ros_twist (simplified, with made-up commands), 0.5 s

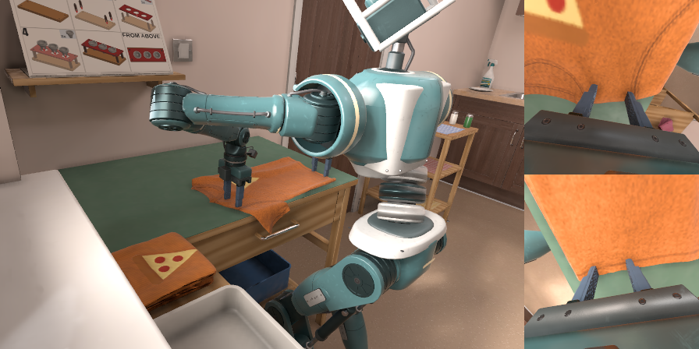R 353 -187 23, 0 0 -100, 100 2 0, 50. L 340 237 22, 1 2 -100, -100 -1 -1, 50. Base. Camera -426 796 516, 69 -61 -39, -64 -77 7

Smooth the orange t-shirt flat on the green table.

right_twist: {linear: {x: -0.002, y: 0.001, z: -0.010}, angular: {x: 0.00, y: 0.00, z: 0.00}}
right_gripper: {position: 0.050}
left_twist: {linear: {x: 0.003, y: 0.001, z: -0.010}, angular: {x: -0.01, y: 0.00, z: 0.00}}
left_gripper: {position: 0.050}
cmd_vel: {linear: {x: 0.000, y: 0.000}, angular: {z: 0.000}}
